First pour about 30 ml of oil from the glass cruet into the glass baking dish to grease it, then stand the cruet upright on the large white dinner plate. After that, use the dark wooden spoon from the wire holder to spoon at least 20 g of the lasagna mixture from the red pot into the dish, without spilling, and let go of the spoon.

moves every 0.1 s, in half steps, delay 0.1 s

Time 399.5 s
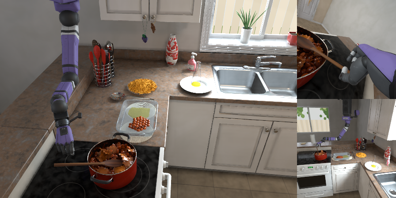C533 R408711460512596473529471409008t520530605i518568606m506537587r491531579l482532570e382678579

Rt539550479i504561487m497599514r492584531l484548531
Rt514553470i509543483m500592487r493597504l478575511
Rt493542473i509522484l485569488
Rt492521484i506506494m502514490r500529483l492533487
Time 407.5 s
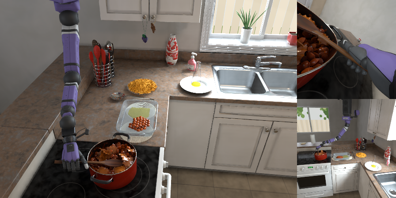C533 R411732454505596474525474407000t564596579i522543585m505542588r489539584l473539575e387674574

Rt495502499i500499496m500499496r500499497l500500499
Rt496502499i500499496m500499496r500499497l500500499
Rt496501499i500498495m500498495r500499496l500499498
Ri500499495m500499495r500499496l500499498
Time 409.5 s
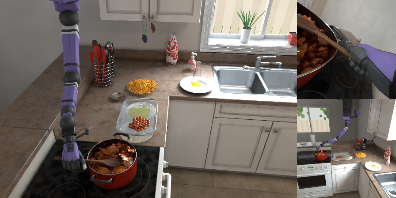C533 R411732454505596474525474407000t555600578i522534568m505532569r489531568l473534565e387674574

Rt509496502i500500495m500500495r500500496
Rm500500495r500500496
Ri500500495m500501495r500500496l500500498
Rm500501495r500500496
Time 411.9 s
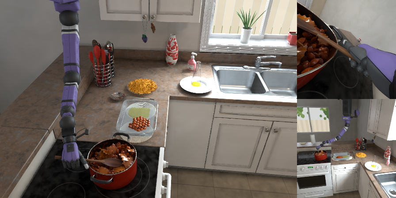C533 R411733454506596474525473407000t565596579i522531563m505527558r489525553l473532561e387674573

Rr500501496l500500498
Rr500501496
Rr500501496
Rl500500498
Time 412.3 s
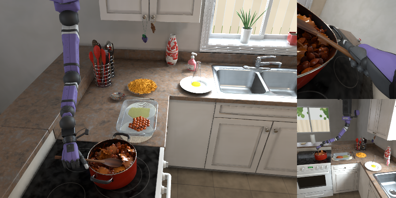C533 R411733454506596474525473407000t564596579i522531563m505527558r489525551l473531560e387674573

Rr500501496
hold
Rl500500498
hold
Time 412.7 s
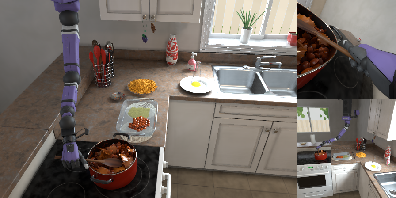C533 R411733454506596474525473407000t564596579i522531563m505527557r489525550l474531560e387674573

hold
Rl500500498
hold
hold
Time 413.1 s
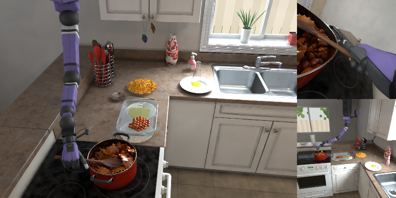C533 R411733454506596474525473407000t564596579i522531563m505527557r489525550l474530559e387674573

R500500500l499500498
hold
Rt506496499i497501508m500500509r503499510l503499501
Rt510496492i496502510m500500512r505500511l504499503
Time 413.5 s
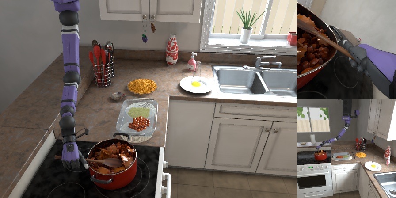C533 R411732454506596474525473407000t564596579i522531563m505527557r489525550l473530558e387674573

Rt511496492i497503510m501501512r505500511
Rt512493494i499503510m500502512r504502512l503499504
Rt510492497i500500504m500502508r500502512l502499504
Rt509490499i501498500m500501503r497503508
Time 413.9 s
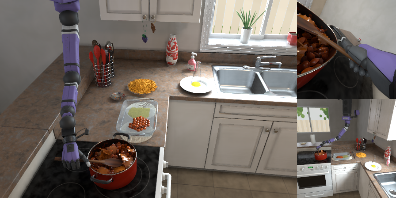C533 R411733454505596474525474407000t576591572i518534575m506528571r495524564l478529561e387674573

Rt509489500i501498497m500500499r497501502
Rt510488499i501499497r498500498
Rt511487498
Rt511487497
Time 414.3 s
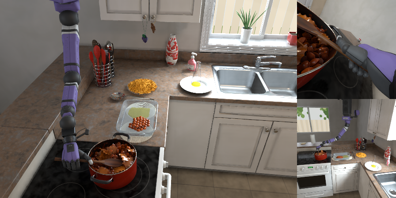C533 R411733454505596474525474407000t586580571i519532575m506529574r492527571l479528564e387674573

Rt510486496
hold
Rt503495498
Rt500499499
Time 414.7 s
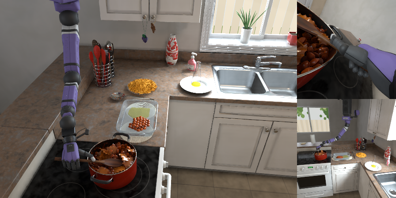C533 R411733454505596474525474407000t600563567i519532574m506529574r492526569l479528564e387674573

Rt499501500
Rt498501500
hold
hold
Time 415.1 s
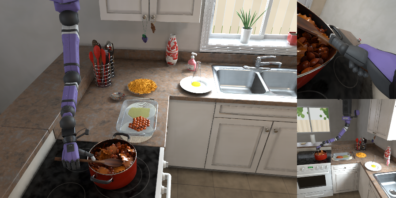C533 R411733454505596474525474407000t599562566i519532574m506529574r492526569l479528564e387674573

Rt499501500
hold
Rt499500500
hold
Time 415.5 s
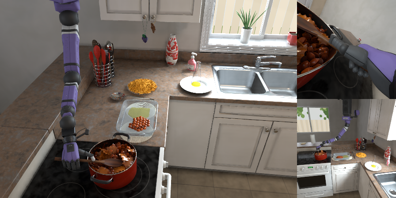C533 R411733454505596474525474407000t598563566i519532574m506529574r492526569l479528564e387674573

hold
hold
hold
hold
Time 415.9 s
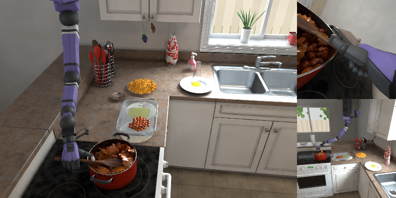C533 R411733454505596474525474407000t597562566i519532574m506529574r492526569l479528564e387674573

hold
hold
hold
hold
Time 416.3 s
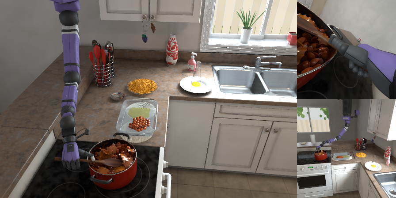C533 R411733454505596474525474407000t597562566i519532574m506529574r492526569l479528564e387674573

hold
hold
hold
hold
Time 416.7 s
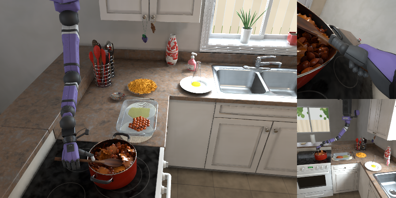C533 R411733454505596474525474407000t597562566i519532574m506529574r492526569l479528564e387674573

hold
hold
hold
hold
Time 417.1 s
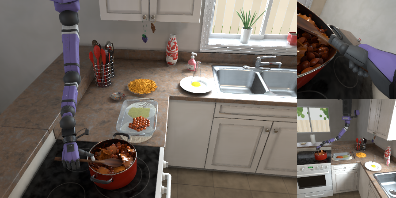C533 R411733454505596474525474407000t597562566i519532574m506529574r492526569l479528564e387674573

hold
hold
hold
hold
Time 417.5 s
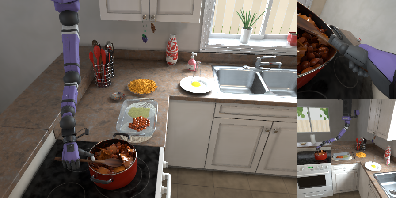C533 R411733454505596474525474407000t597562566i519532574m506529574r492526569l479528564e387674573

hold
hold
hold
hold
